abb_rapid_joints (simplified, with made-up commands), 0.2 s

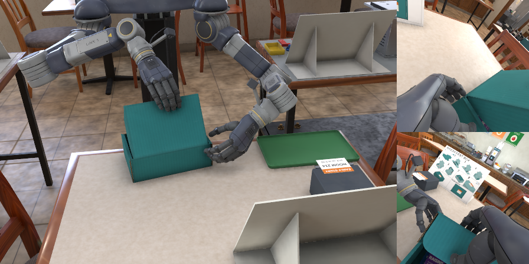R joints 23 87 -72 107 52 -76 68, 492 42 936, 15 27 -95, 93 29 23, 50, tips 14 14 125, 21 79 125, 3 79 125, -12 79 122, -28 81 110. L joints 49 58 -62 71 102 -74 22, 545 143 824, -38 -81 -44, -92 27 29, 54, tips 15 -13 125, 21 -81 126, 4 -82 125, -12 -82 122, -28 -84 109. Torso joints 412. Base. Camera 1527 30 1428, -86 7 -50, 10 99 -4
T_ROB_R: MoveAbsJ [23.3,87.3,-71.6,107.0,52.1,-76.1,67.5], v10, fine, tool0;
T_ROB_R: g_MoveTo 49.8;
T_ROB_R: Set_thumb [14.1,14.3,124.8];
T_ROB_R: Set_index [20.8,79.2,125.4];
T_ROB_R: Set_middle [3.4,79.1,124.7];
T_ROB_R: Set_ring [-12.2,78.7,121.5];
T_ROB_R: Set_little [-27.6,80.9,109.6];
T_ROB_L: MoveAbsJ [49.3,57.9,-62.3,70.7,102.1,-74.4,21.7], v10, fine, tool0;
T_ROB_L: g_MoveTo 53.8;
T_ROB_L: Set_thumb [14.9,-12.6,124.7];
T_ROB_L: Set_index [21.0,-81.0,125.5];
T_ROB_L: Set_middle [3.8,-81.6,125.2];
T_ROB_L: Set_ring [-12.0,-82.5,121.7];
T_ROB_L: Set_little [-27.7,-84.0,109.4];
Set_torso [412.0];
Set_base [0.0,0.0,0.0];

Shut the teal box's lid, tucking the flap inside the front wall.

T_ROB_R: MoveAbsJ [22.7,86.3,-76.1,112.0,43.0,-77.1,72.3], v100, fine, tool0;
T_ROB_R: g_MoveTo 47.3;
T_ROB_R: Set_thumb [15.1,16.3,124.8];
T_ROB_R: Set_index [20.8,78.4,125.4];
T_ROB_R: Set_middle [3.4,78.6,124.7];
T_ROB_R: Set_little [-27.6,81.1,109.6];
T_ROB_L: MoveAbsJ [49.3,58.0,-62.2,70.7,102.1,-74.4,21.8], v10, fine, tool0;
T_ROB_L: Set_thumb [14.8,-12.6,124.8];
T_ROB_L: Set_index [20.9,-81.8,125.6];
T_ROB_L: Set_middle [3.5,-82.2,125.4];
T_ROB_L: Set_ring [-12.0,-82.3,121.7];
T_ROB_L: Set_little [-27.8,-84.2,109.4];
Set_base [0.1,0.1,0.0];
